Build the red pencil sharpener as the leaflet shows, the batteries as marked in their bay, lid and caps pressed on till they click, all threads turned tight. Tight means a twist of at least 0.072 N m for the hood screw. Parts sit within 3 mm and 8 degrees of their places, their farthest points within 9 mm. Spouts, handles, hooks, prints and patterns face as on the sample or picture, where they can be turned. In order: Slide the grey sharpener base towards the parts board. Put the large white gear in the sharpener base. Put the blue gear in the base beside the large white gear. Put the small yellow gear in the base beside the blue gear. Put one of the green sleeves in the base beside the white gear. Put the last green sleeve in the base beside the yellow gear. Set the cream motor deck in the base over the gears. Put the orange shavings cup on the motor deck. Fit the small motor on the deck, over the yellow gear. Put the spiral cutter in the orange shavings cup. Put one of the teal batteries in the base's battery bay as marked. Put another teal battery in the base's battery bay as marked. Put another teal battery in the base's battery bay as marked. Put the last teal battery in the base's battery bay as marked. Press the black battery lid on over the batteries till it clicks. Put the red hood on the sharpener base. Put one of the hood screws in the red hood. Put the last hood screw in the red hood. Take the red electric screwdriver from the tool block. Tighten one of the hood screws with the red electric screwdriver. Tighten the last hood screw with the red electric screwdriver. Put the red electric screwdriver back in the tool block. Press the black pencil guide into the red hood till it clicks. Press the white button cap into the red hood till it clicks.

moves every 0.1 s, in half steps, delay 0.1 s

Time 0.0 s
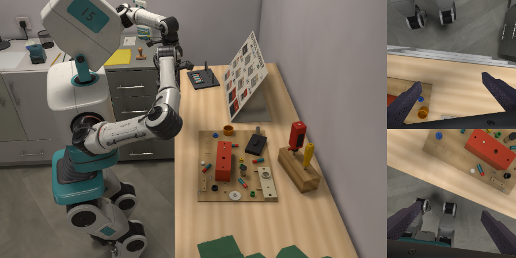C539 R477717528500600500530500405128e479662454 L475719591500600500470500595128e423662643

hold
R500494500 L500494500
R500482500e500482500 L500482500e500482500
R500464500e500464500 L500464500e500464500
R500452500e500454500 L500452500e500454500
R500450500e499454502 L500448500e501454498
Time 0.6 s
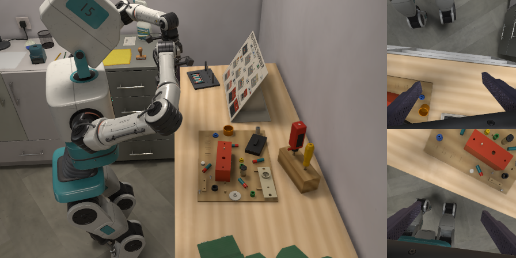C539 R477710528500600500530500405128e479656454 L475712591500600500470500595128e423656643

R500452500e499456502 L500452500e501456498
R500460500e500460500 L500460500e500458500
R500472500e503464499 L500472500e501464503
Re503480499 Le501480503
hold
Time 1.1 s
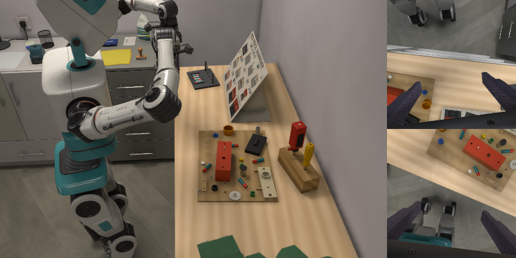C539 R477701528500600500530500405128e479646454 L475703591500600500470500595128e423646643

hold
hold
hold
B500500499
B500500494
B500500486
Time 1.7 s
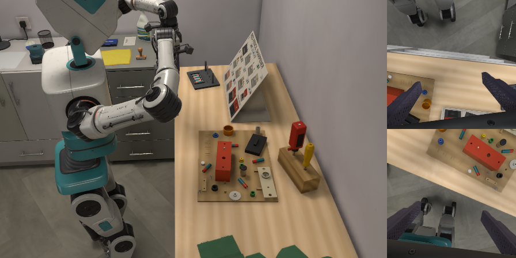C539 R477701528500600500530500405128e478646453 L475703590500600500470500595128e423646643

B500500475
L501500498 B499500465
B499500456
R499500497 B499500449
L501500498 B500500441
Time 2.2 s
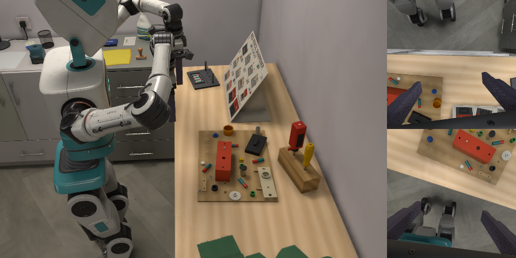C539 R475701516500600500518500402128e466646440 L482703579500600500482500598128e439646636

B500500434
B499500429
B499500425
B499500422
B499500420
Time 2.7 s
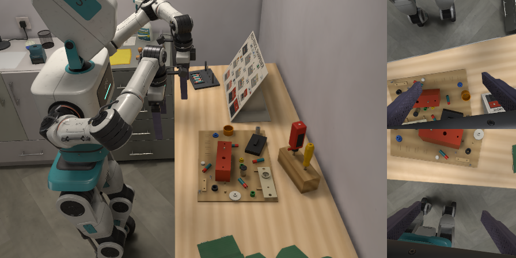C539 R468701492500600500492500400128e439646421 L491703551500600500508500600128e465646617

R500500498 B499500420
B499500420
B499500422
B499500425
B499500430
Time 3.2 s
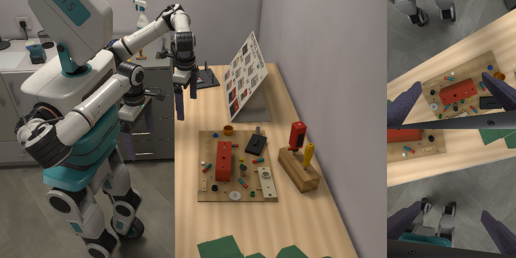C539 R453701468500600500462500407128e404646409 L492703518500600500538500593128e487646589

B499500435
B500500442
R501500502 B500501449
B500500458
B499500467
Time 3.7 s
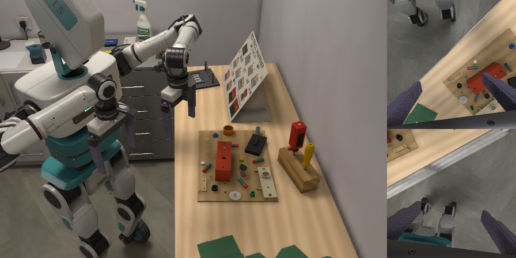C539 R437701455500600500443500418128e378646408 L486703494500600500557500582128e497646566

B499500476
L501498502 B500500486
R504498502 L502500503
hold
hold
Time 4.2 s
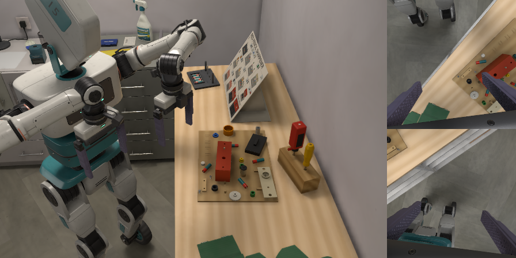C539 R433701452500600500438500422128e372646408 L484703488500600500562500578128e498646561

hold
hold
hold
hold
B504500506
B512500520
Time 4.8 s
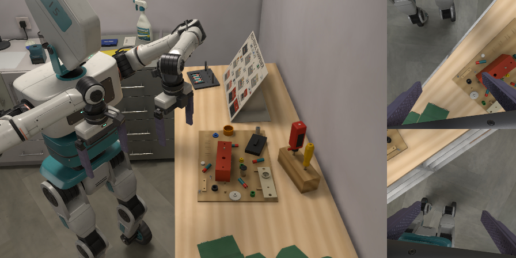C539 R433701452500600500438500422128e374646408 L484703488500600500562500578128e498646561

B522501538
R507502500 L506502501 B531502552
B538502562
B540502565
B538502563
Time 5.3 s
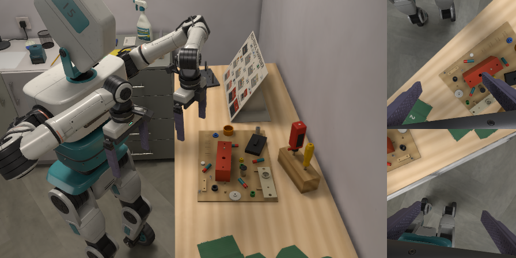C539 R458701454500600500452500412128e412646400 L502703498500600500547500588128e504646574

B533502555
B525501543
B515501527
hold
R495498497 L497498497
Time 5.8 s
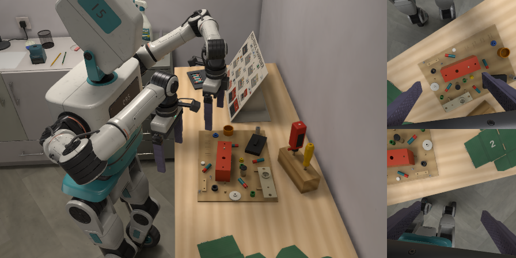C539 R482701459500600500467500406128e439646398 L518703510500600500533500594128e507646584

hold
hold
L502502501
R501500502
hold
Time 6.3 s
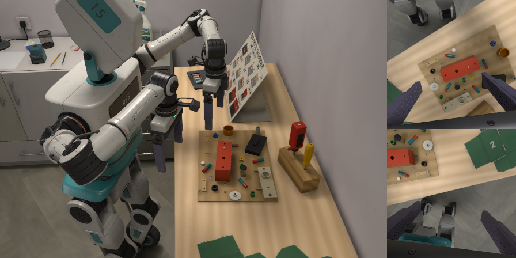C539 R481701459500600500467500406128e438646398 L517703510500600500533500594128e506646584

hold
hold
E504500
E523499
E553498
E587496
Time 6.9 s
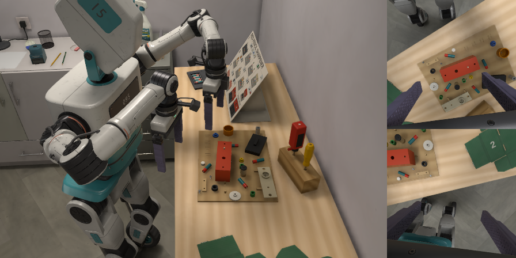C539 R481701459500600500467500406128e438646398 L517703510500600500533500594128e507646584

E614495
E628495
E624495
E605496
E571497
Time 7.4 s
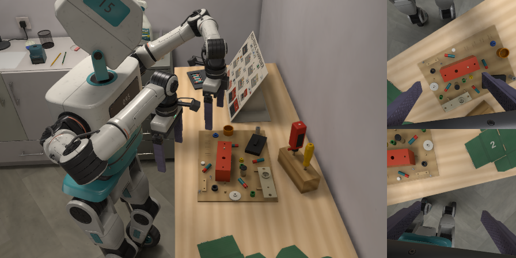C539 R481701459500600500467500406128e438646398 L517703510500600500533500594128e507646584

hold
hold
hold
hold
hold
hold
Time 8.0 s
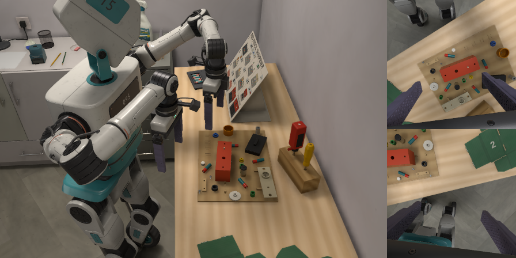C539 R481701459500600500467500406128e438646398 L517703510500600500533500594128e507646584

R499500497 L499500502
R495500489500502500500 L498504511500496500500
R488500475500506500500 L497508522500490500500
R476500453500512500500 L497514541500482500500
R466500432500518500500 L494520556500474500488
R459500418500522500500 L493522565500468500500
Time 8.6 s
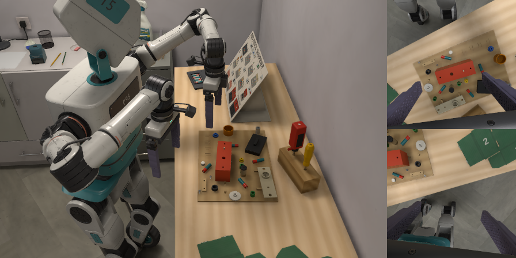C539 R476701449500600500459501409128e430649392 L516706518500600500520500598128e505649592

R455500408500522500500e414526456 L494524570500464500500
R451500403499524502500 L493524572502462501500
R450500405499524502500 L493524569502462501500
R457500412499522502500 L493522565502462501500e470516560
R464500424499518502500 L493522565500462500500
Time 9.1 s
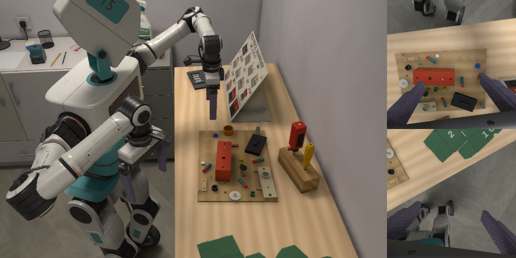C539 R464701424500600501440501420128e407659381 L515713537500600500485500599116e498654610

R474498445497514501500 L494522563500462500500
R483498467497508501500 L495522562502464501500
R493500486 L495520559502464501500
R499500494 L495520559502462501500
L495520559500462500500
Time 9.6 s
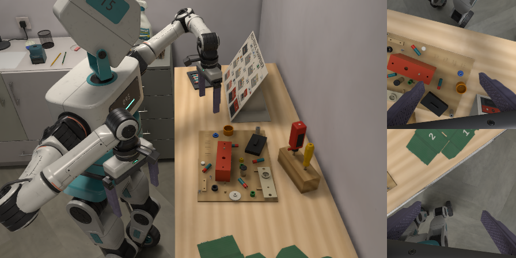C539 R459701416500600500435500424128e400663380 L513718554500600500451500587116e489662625

L495520559500462500500
L494520556502462501500
L494520553502464501500
L495518554502464501500
L494518556500462500500
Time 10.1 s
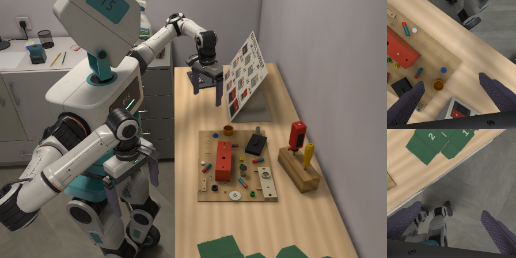C539 R459701416500600500435500424128e400663380 L512724569500600500424500565116e479672635

L494518556501462498500
L495518554503462499500
L495518552502462501500
L495520552500462500500
L494520553500464500500
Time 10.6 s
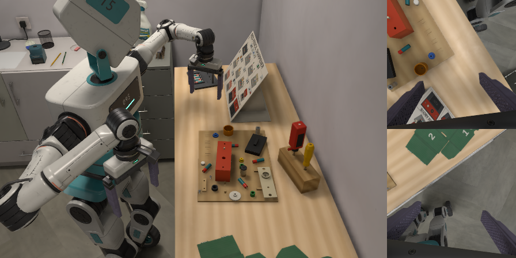C539 R460701416500600500435500424128e400663380 L510729584500600500406500533116e466682642

L495518552500464500500
L496518553502462501500e459536511
L496518553502462501500e465536506
L495518552500462500500e461530505
L495518552501462498500e458516506
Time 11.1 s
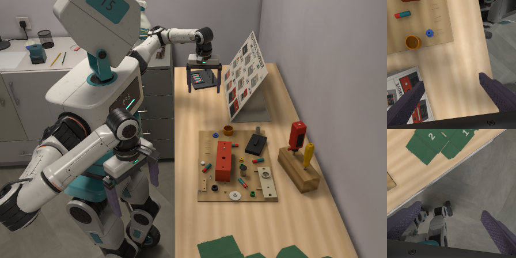C539 R460701416500600500435500424128e401663380 L509734598500600499400500498116e455691644

L495518552503464499500e457504507
L495518552502464501500e454496508
L495518554500462500500e452490507
L495518554500462500500e459486504
L494518553500462500500e463486502
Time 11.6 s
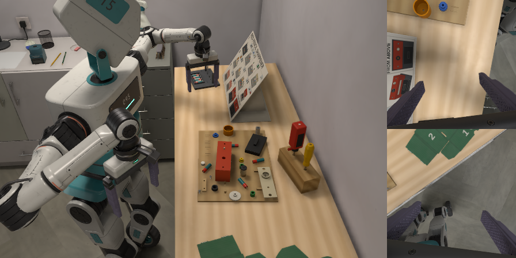C539 R459701416500600500435500424128e400663380 L507739613500600499407500463116e442690646

L496518553501462498500e463486502
L495518554501462498500
L494518553500464500500
L495520554502464501500
L495520554502462501500
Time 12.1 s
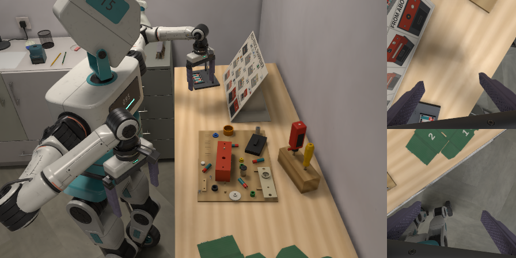C539 R459701416500600500435500424128e400663380 L506744627500600500425500433116e434689646

L494520556500462500500e478510497
L494520556501462498500
L496520557501462498500
L495520559500464500500
L494520560500464500500
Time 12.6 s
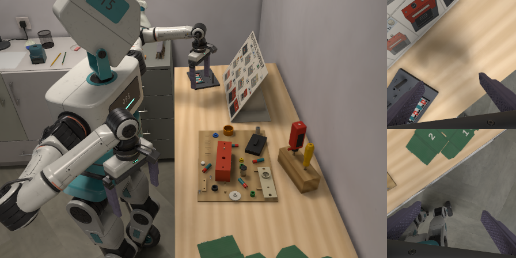C539 R459701416500600500435500424128e400663380 L504749641500600500451500413116e430690646

L494520560502462501500e491506499
L494522560502462501500e498510499
L495522562500462500500
R500500500 L495522566501462498500
L492522567503464499500
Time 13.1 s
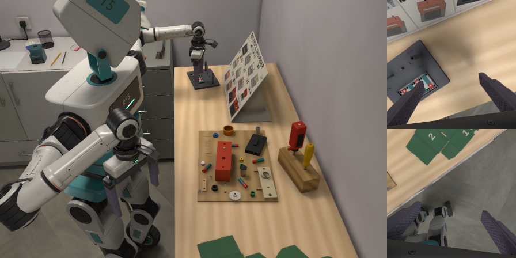C539 R459701416500600500435500424128e400663380 L503756660500600499488499401116e429691645

L493524569503464499500
L493524572500462500500e516508501
L493524569500466500500
L495522562503470499500
L496516546503480499500
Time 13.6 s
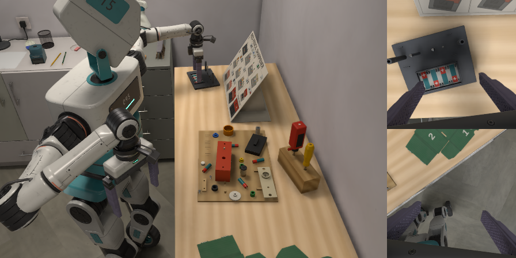C539 R459701416500600500435500424128e400663380 L501762678500600499521499402116e433691646

L497510529502488501500
L499504516
hold
L500500500501500498500
hold
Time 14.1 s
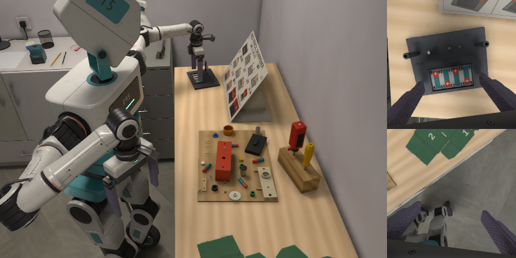C539 R459701416500600500435500424128e400663380 L500763682500600500526500404116e435691646

hold
L500506500
L500514500
L500522500
L502526501
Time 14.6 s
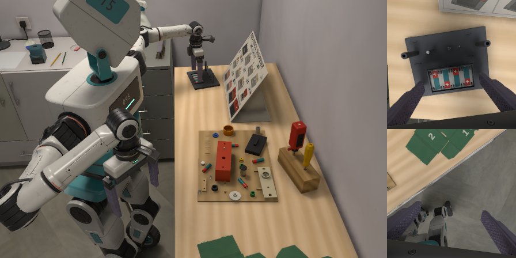C539 R459701416500600500435500424128e400663380 L500766682500600500527500404116e435691646

L502522501
L501516498
L498508499
L500504500
hold
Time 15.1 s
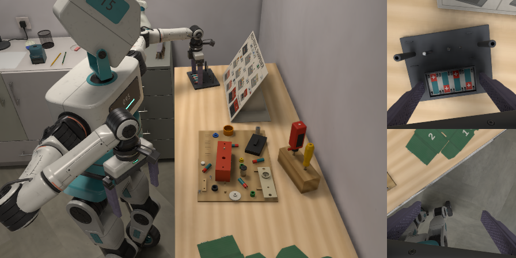C539 R459701416500600500435500424128e400663380 L500770682500600500527500404116e435691646

L500500500500500500477
hold
hold
hold
hold
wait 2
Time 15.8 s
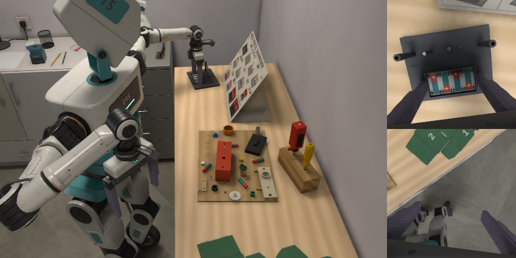C539 R459701416500600500435500424128e400663380 L500770682500600500527500404105e435691646

hold
L500500488e494508498
L500500474
L503500449
L505498424
L508500407e473504497
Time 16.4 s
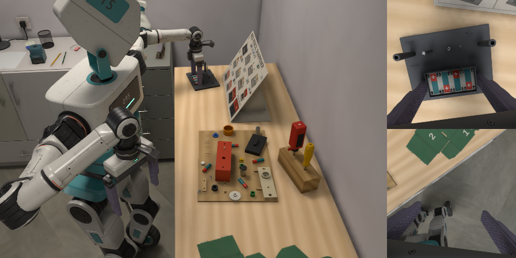C539 R459701416500600500435500424128e401663380 L500770676500600501529501404105e431692646

L510500406e481508497
R499500497 L510500408e485506497
R501500498 L508500405e489504498
L501498498500500500500
R500500500
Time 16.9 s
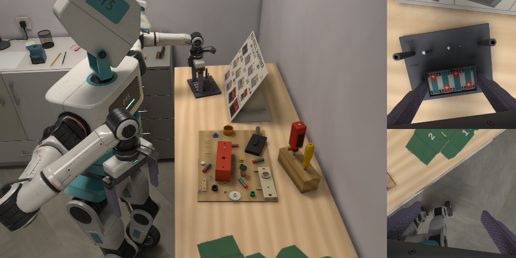C539 R459701416500600500435500424128e400663380 L501770662500600500527500404105e429693645

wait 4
L501496503
L499494504
L499494502504498498500
L497494498
L497494493
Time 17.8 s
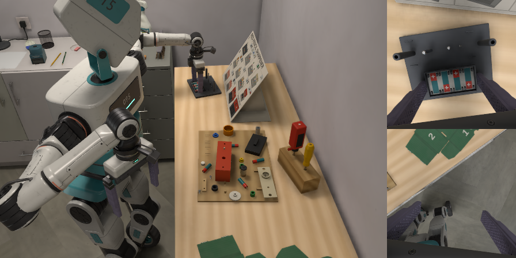C539 R460701416500600500435500424128e400663380 L501770662500600500528500404105e428693645

L498494489
L497494486
L498494484
L499494483
L500494481
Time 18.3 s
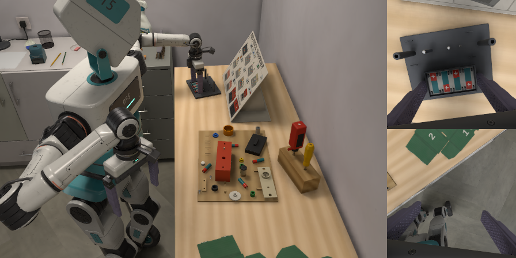C539 R459701416500600500435500424128e400663380 L500770660501600501530501405105e426693645

L502494482
L502494487
hold
hold
L502494482
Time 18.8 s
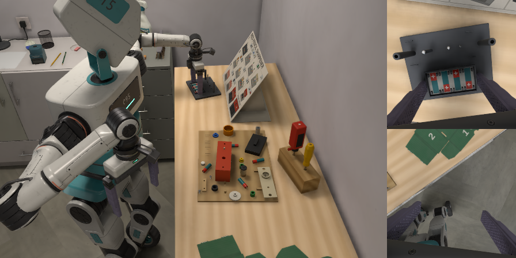C539 R459701416500600500435500424128e400663380 L500770659500600501530501405105e426693645

L504494469
L504494454500506500500e498506499
L505496446
L507496442
L507496438498508499500
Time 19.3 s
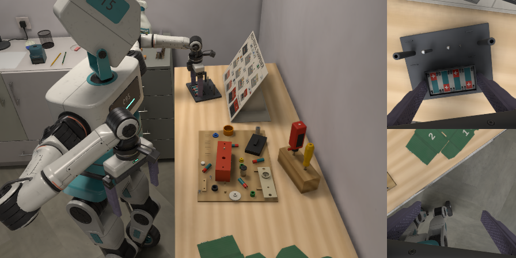C539 R459701416500600500435500424128e400663380 L500770651500600502531502405105e426693645

L506496437
L506498440e507504500
L506498437497508501500e512506500
L509498436
L506498437
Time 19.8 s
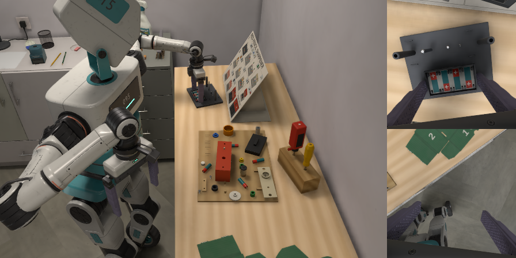C539 R459701416500600500435500424128e400663380 L501770639500600503529502404105e427693645

L505498434496508499500
L504500436496510499500
L505498438e516504501
L505500434497508501500
L506500432
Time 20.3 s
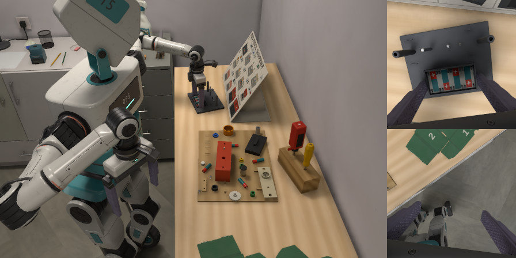C539 R459701416500600500435500424128e400663380 L502770627501600503528503404105e430693645

L505500434
L504500436496508499500
L504500436496510499500
L503500437
L504500433e533500500
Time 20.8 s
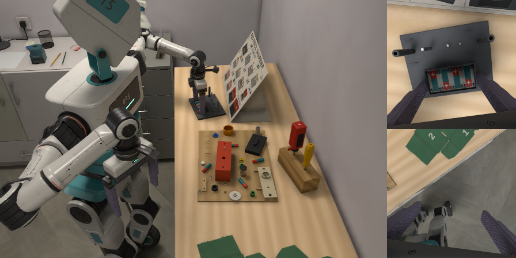C539 R459701416500600500435500424128e400663380 L503770615500600503527503404105e436691646

L502500435e534502499
L504500443497510501500
L504500454
L501500465
hold
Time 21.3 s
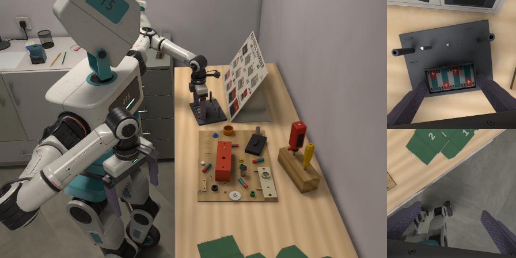C539 R459701416500600500435500424128e400663380 L503770605500600502526502403105e442691646

hold
hold
L501500491498506499519
L502500494
hold
hold
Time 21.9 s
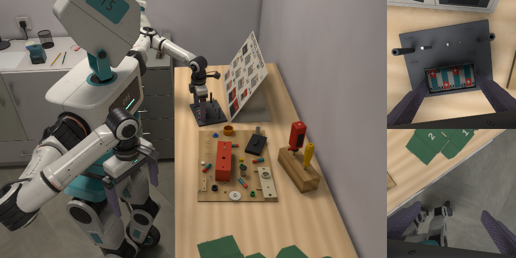C539 R459701416500600500435500424128e400663380 L503770604500600502526502403105e443691646

hold
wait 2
L500500500500502500500
hold
hold
L500488500
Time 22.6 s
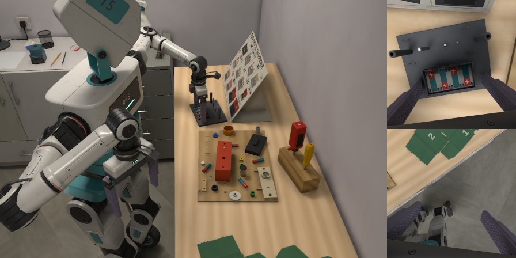C539 R459701416500600500435500424128e400663380 L504770604501600501523501403124e443690646

L499472497
L502454482500502500500
L510442463500506500460
L517442437500508500460
L522450416500508500460
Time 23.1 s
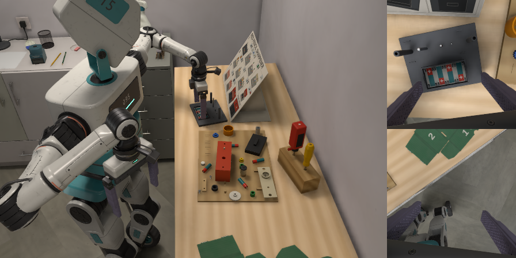C539 R459701416500600500435500424128e400663380 L505759598501600501520501402124e449689646

L523460403499508502500
L524470398499510502460
L525478397499510502460
L525482397498510499460e605452442
L525486397498512499460
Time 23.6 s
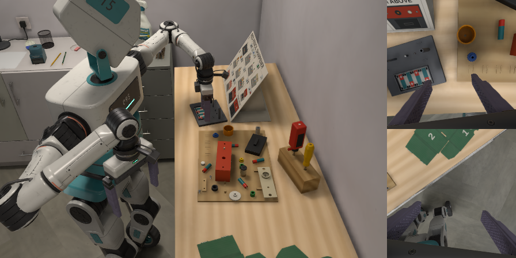C539 R459701416500600500435500424128e400663380 L511750571500600501512501401084e479677635

L528486396498512499460
L526490395497512501472
L526492395497512501500
L526496395497512501500
L526496395498512499500e559478403
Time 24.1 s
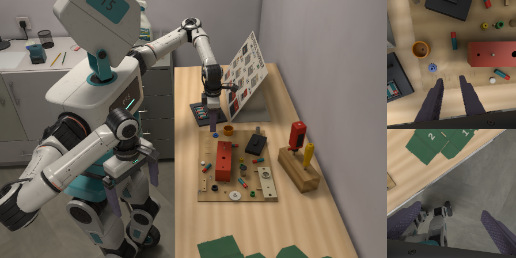C539 R459701416500600500435500424128e400663380 L518747543500600501501501400031e502668612

L526498395498512499500e549480403
L526498395498512499500
L526500395498512499500
L525502397498510499500
L527504398498510499500
